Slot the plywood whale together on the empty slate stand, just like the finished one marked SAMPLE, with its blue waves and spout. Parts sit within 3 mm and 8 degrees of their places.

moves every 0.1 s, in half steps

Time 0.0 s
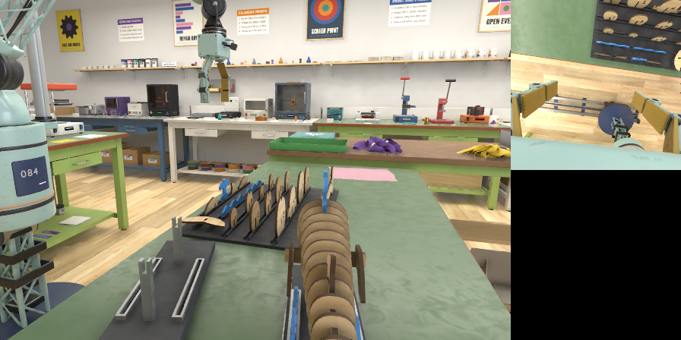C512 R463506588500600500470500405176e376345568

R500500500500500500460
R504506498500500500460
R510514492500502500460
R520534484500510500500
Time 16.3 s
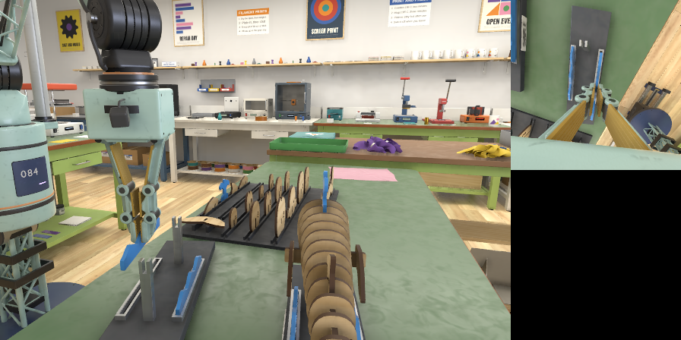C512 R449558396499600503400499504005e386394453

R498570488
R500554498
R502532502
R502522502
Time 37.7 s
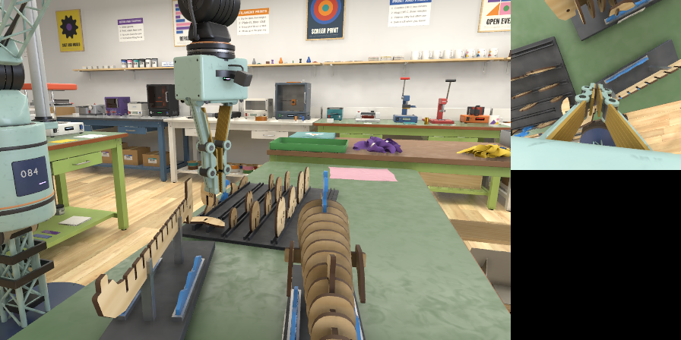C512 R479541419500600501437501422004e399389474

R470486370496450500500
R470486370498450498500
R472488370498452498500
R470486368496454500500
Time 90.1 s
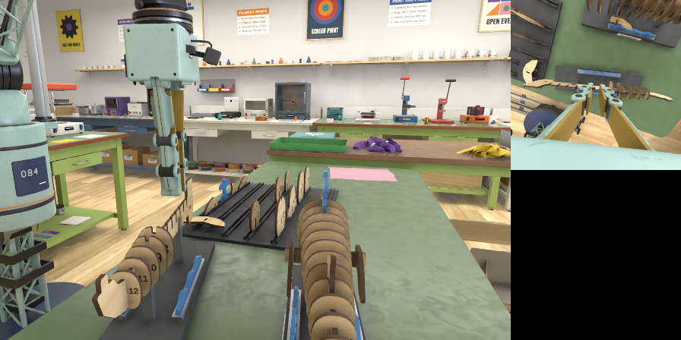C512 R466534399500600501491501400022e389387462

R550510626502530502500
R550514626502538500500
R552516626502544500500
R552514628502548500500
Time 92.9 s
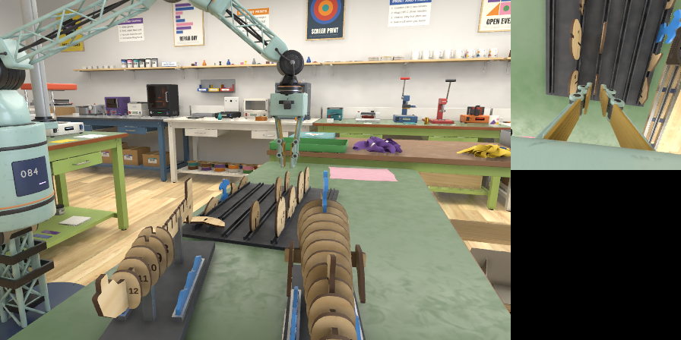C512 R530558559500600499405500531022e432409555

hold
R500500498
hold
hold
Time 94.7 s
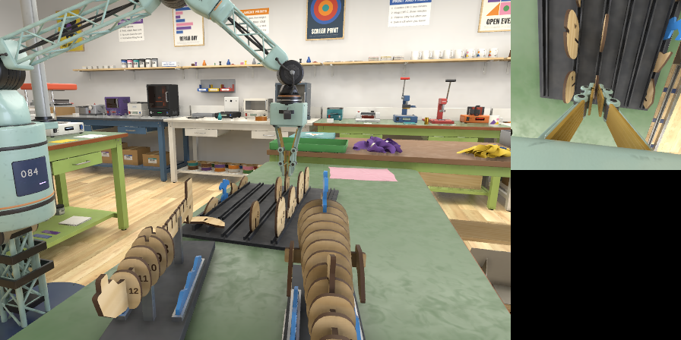C512 R530566559499600500405499531005e434413554

hold
hold
R500498500
R500488500
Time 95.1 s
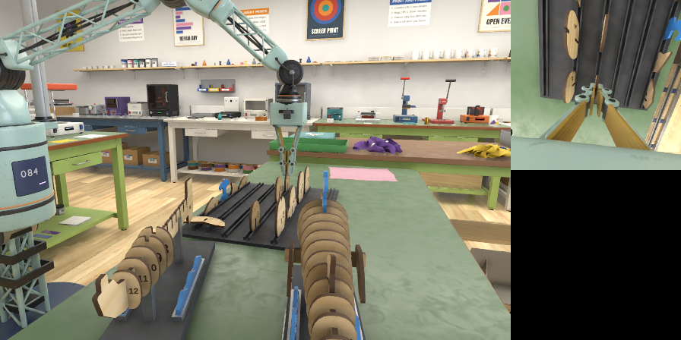C512 R530566559500600500405500531004e434413554

R500472500
R500444500
R498420496
R490404476
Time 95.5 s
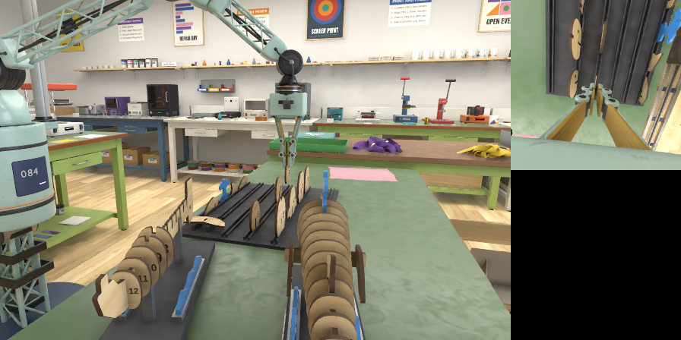C512 R530555559500600500405500531004e431406554

R480406450
R466426418502494502500
R456450396502486504500
R452474382500476504500
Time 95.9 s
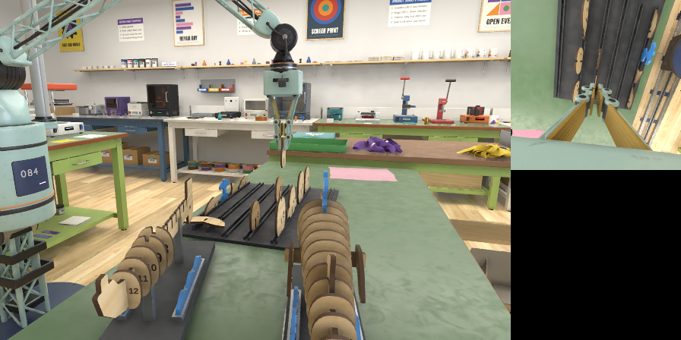C512 R523539543501600501403501526004e423392545

R450484378500470504500
R450490378498462502500
R450492378498456502500
R448492380498452502500
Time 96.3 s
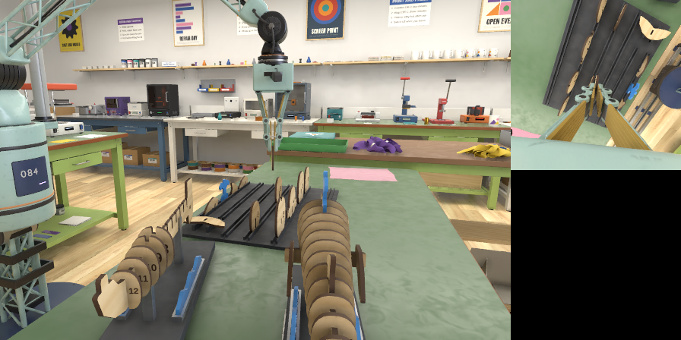C512 R514537521501600502400501503004e416384529

R450492378498452502500
R450490378498452502500
R450492380496454502500
R450492380496454502500
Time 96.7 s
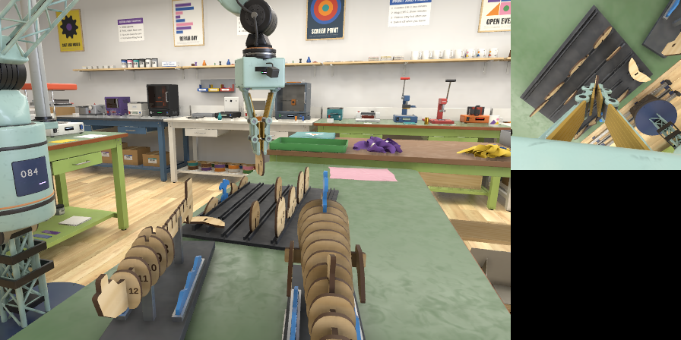C512 R502535492501600502407501464004e410380515

R450490380498454502500
R450492378498452502500
R450492378498452502500
R450492380498454500500
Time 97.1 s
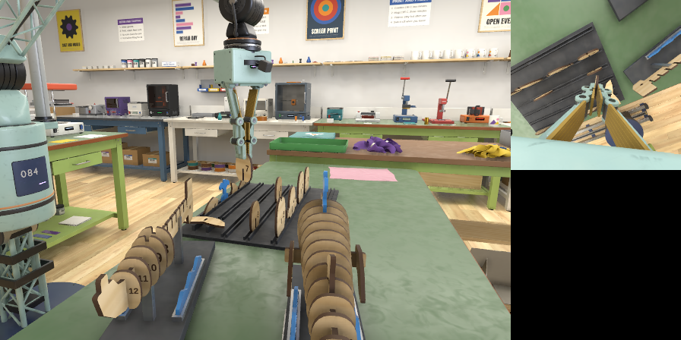C512 R493533470500600502422501437004e403378500

R450492380498454500500
R448492380496452500500
R450490380496452502500
R450490380496454502500
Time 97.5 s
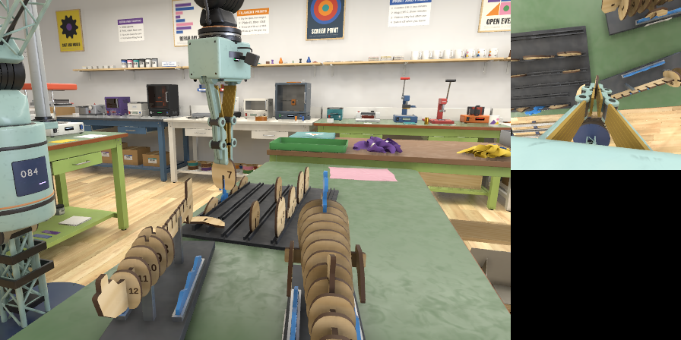C512 R481531441500600501452501412004e397377486

R450492378498454500500
R450492378498456500500
R450492380498460500500
R452494384496468500500
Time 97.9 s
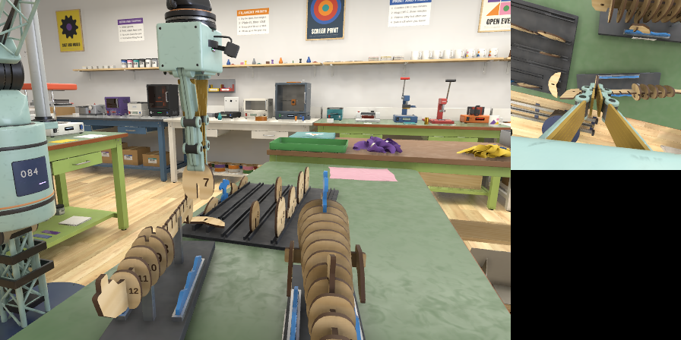C512 R472529419500600502480502402004e390380472

R454496388496476500500
R460498402496486500500
R468502418496494500500
R476510444496498502500
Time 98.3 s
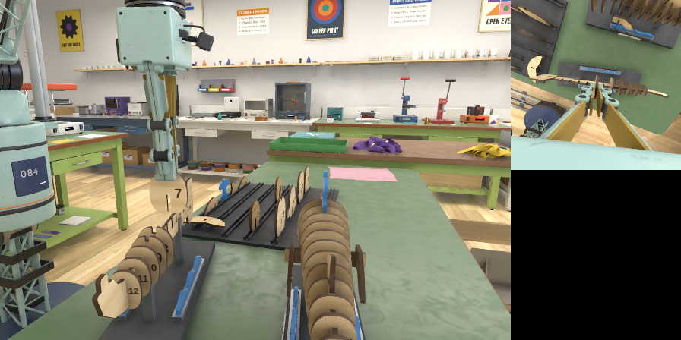C512 R461529395501600502496502400004e385384460

R486516464
R494518484
R498516494498500500500
hold
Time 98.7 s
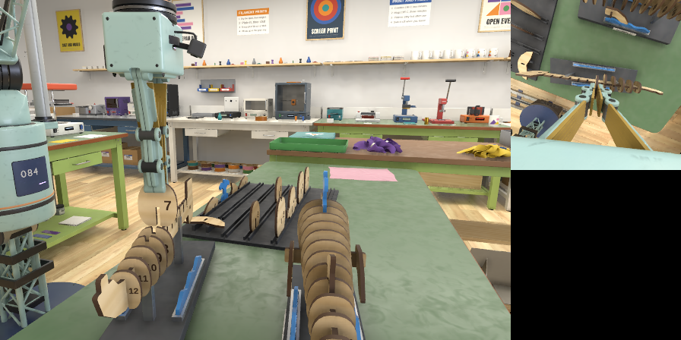C512 R459532390500600501496501400004e385387457

hold
hold
hold
hold
R500502502
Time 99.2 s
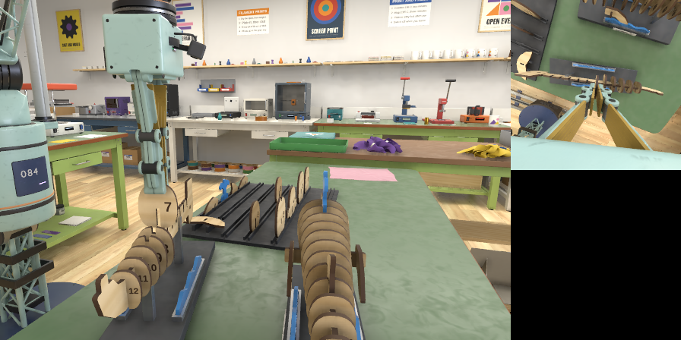C512 R459532390500600500496500400004e385387457

R502504502
R502508500
R500510500
R500512500
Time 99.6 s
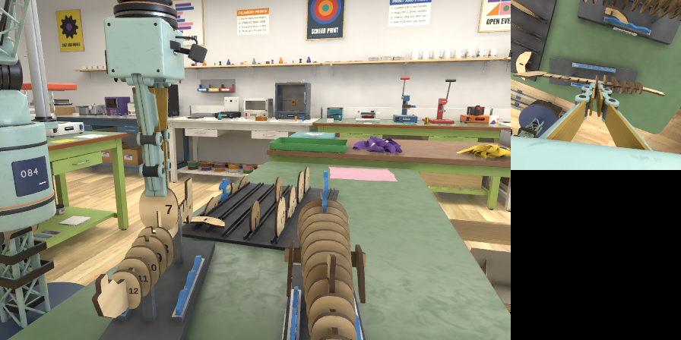C512 R460534390500600501496501400004e385388457

R500510500
R500510500
R500510500
R500510500
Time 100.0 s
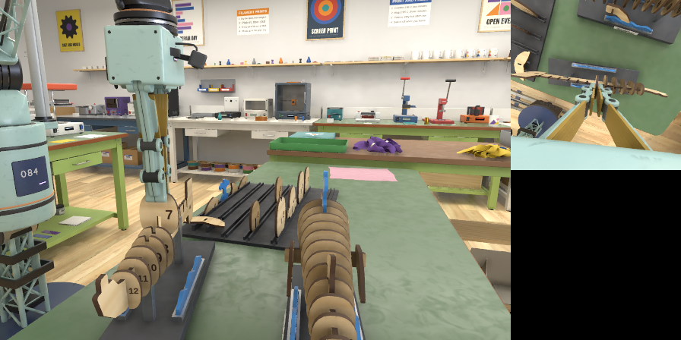C512 R460536390500600500496500400004e386389457

R500510500
R500510500
R500512500
R500512500
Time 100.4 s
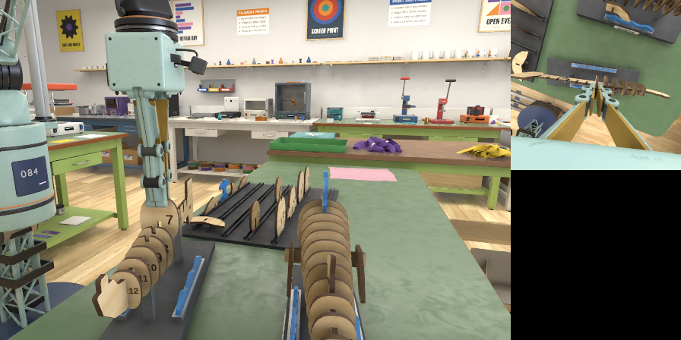C512 R460538390500600500496500400004e386390456

R500512500
R500510500
R500510500
R498510500
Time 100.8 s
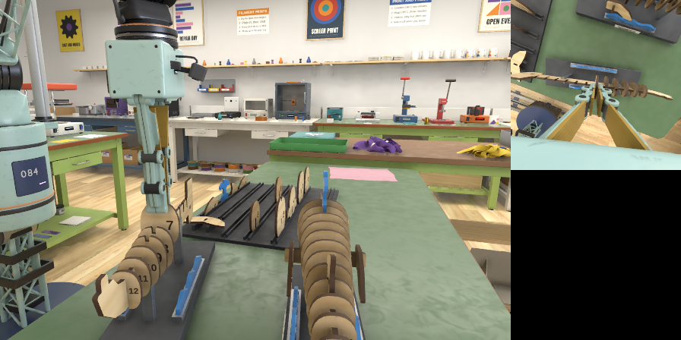C512 R459541390501600500496500400004e386390456

R500510500
R502514500
R500512500
R500510500
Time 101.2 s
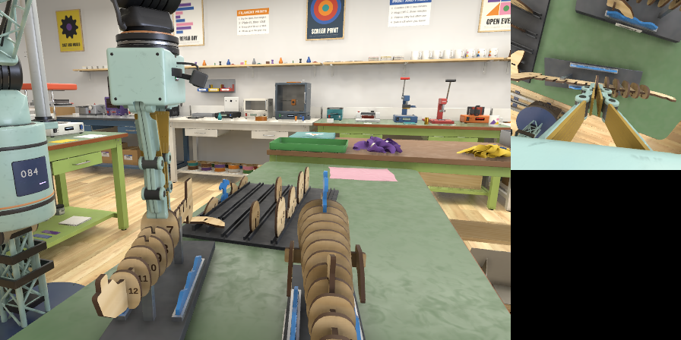C512 R460543390500600500496500400004e387392455

R500510500
R500510500
R500510500
R500510500
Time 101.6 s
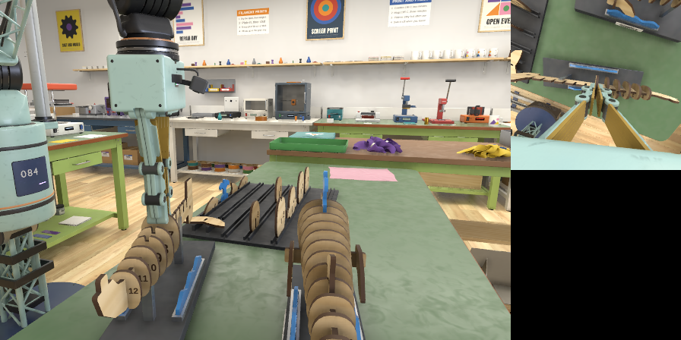C512 R460545390500600500496500400004e388393454

R500510500
R500510500
R500510500
R500508500
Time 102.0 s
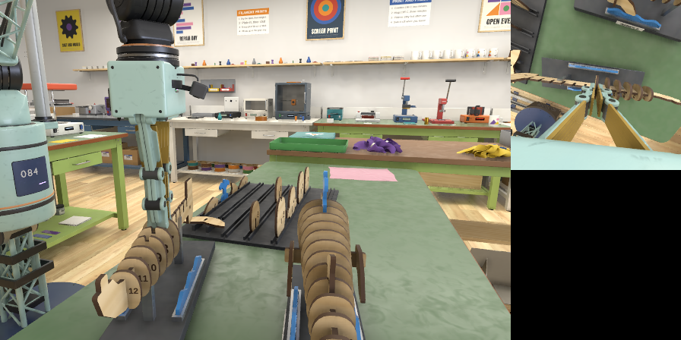C512 R460547390500600500496500400004e388394454

hold
hold
hold
R500502500500500500510
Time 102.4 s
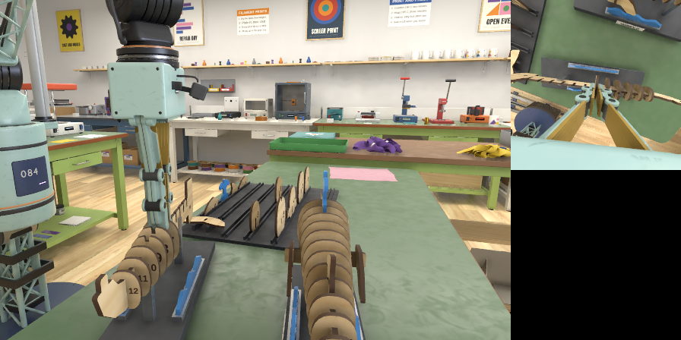C512 R460547390500600500496500400004e388394454

R500502500500500500507
hold
hold
R500492500
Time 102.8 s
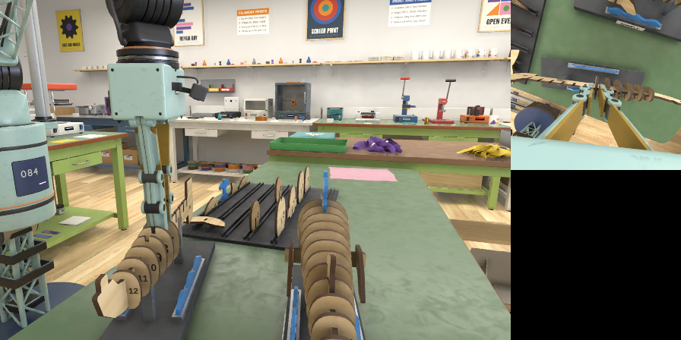C512 R460548390500600500496500400013e388395454

R500482500
R502466504
R504450508
R516448530500506500500
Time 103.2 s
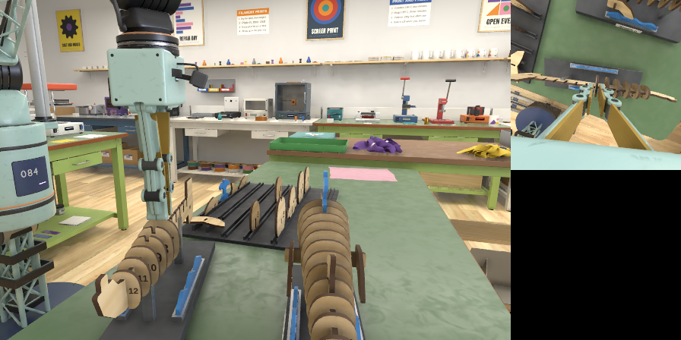C512 R460541391500600500496500400013e387391456

R534458566500514500500
R548480590500530502509
R550498592500550502500
R546514586500564502500
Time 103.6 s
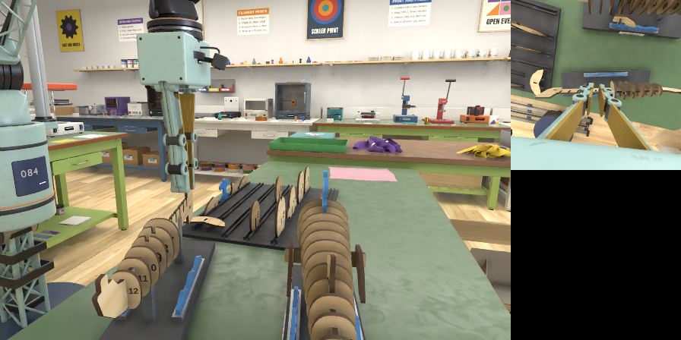C512 R467535404500600499480500402013e391385466

R544520582502570500500
R542520580502572500500
R540522578502572498500
R542524578502570498500
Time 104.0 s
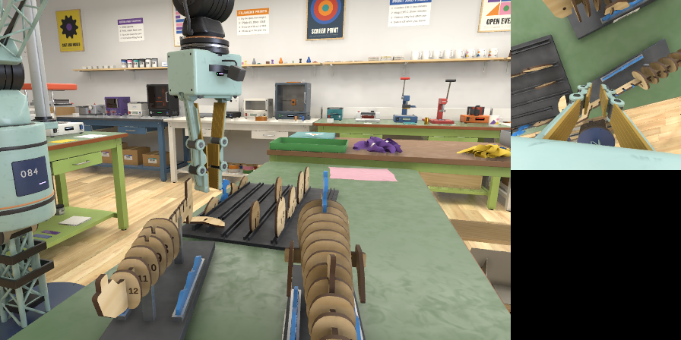C512 R477540423500600499429499430022e398386475

R540522578502570498500
R542524578502570500500
R542522580502570500500
R542522578502570498500
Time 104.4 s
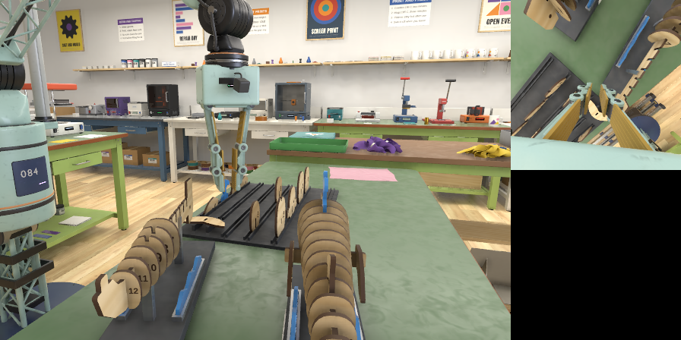C512 R486545440499600500403499475022e405388484

R540522578500570498500
R542524580500566498500
R544530584502556498500
R540532576502540498500
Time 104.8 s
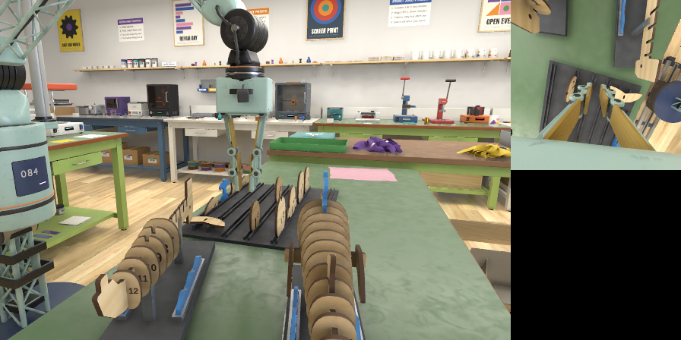C512 R495550457500600499402500522022e411391494

R532532560502520498500
R520528538
R508522516502500498500
R502516502
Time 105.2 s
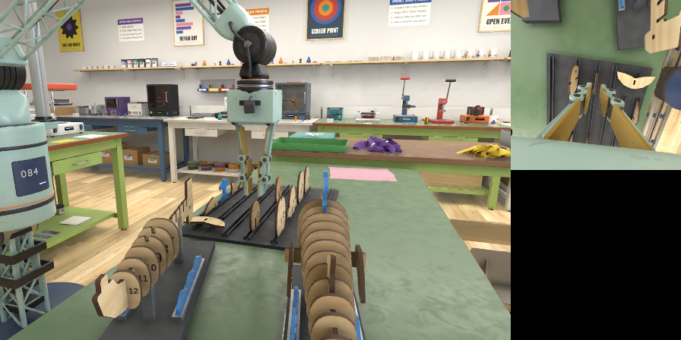C512 R500556466500600499405500531022e416395498

R500508498
hold
hold
hold
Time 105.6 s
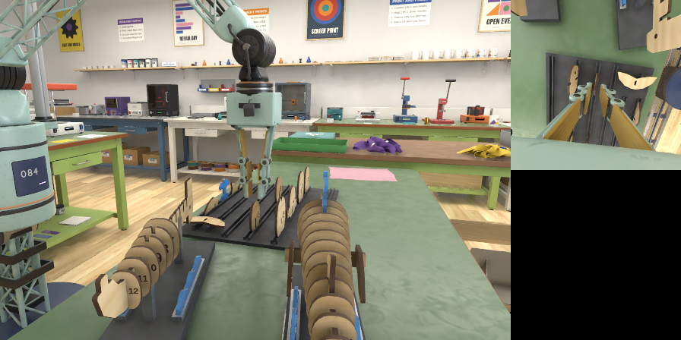C512 R500557466500600500405500531022e416396498

R500508500
R500518500
R500528500
R498530500
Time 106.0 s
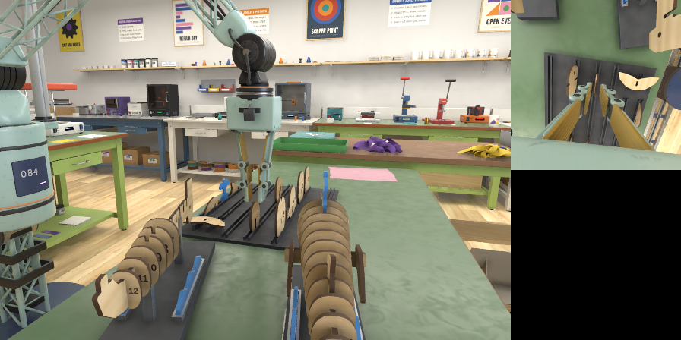C512 R500561466500600500405500531022e417398497

R498524500
R500516500500500500478
R500506500
R500502500
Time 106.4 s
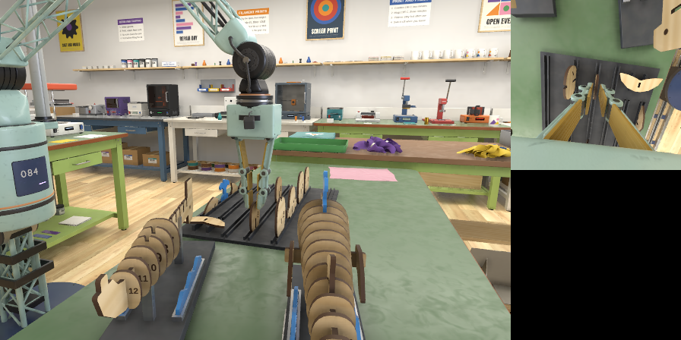C512 R500564466500600500405500531012e418400497

hold
hold
hold
R500498500
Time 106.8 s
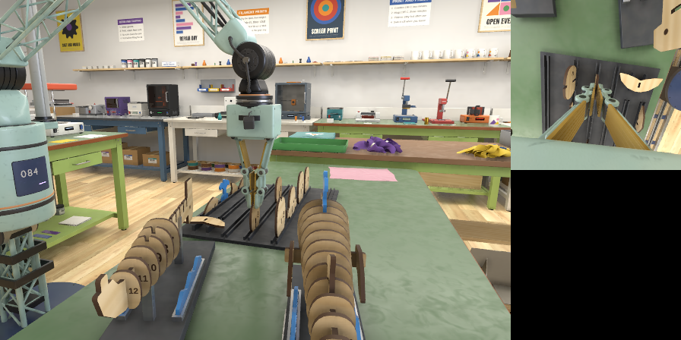C512 R500564466500600500405500531004e418400497

R500486500
R500470500
R500440500
R496418494
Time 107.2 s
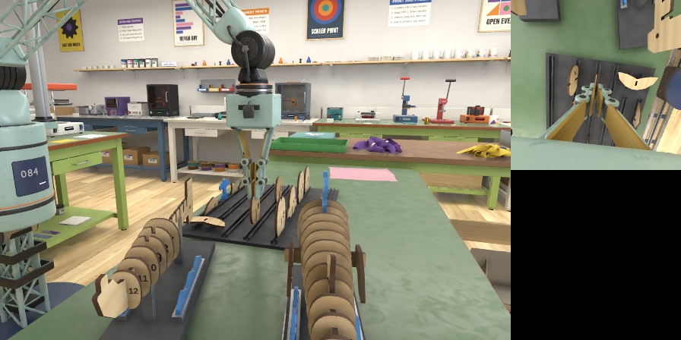C512 R500556466501600500405501531004e416396498

R478412464500490502500
R460428430500476502500
R452454416502454502500
R452466418502438502500
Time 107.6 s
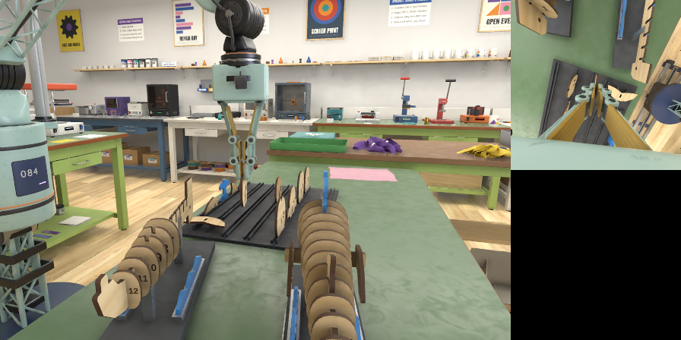C512 R492542452501600500400501507004e407386493

R456476424500430502500
R456478426498428502500
R458478426498428502500
R458480426498428502500
